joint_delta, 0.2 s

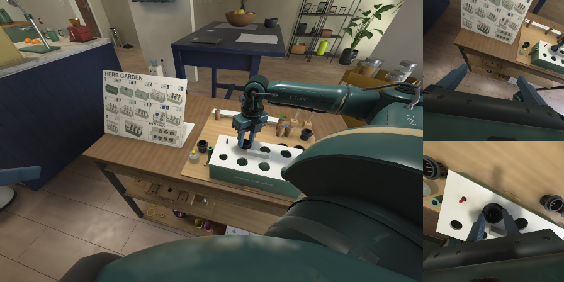R joints 55 82 -61 113 -96 87 41, 373 -399 122, 0 0 -100, -18 -98 0, 37. L joints 119 68 -102 131 -87 52 -158, 429 149 319, 50 -51 -70, -71 -71 1, 110. Torso joints 380. Base. Head -35 44. Camera 97 -47 532, 59 -42 -69, -58 -82 0

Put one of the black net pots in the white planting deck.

R493499496499494490501494 B500500500
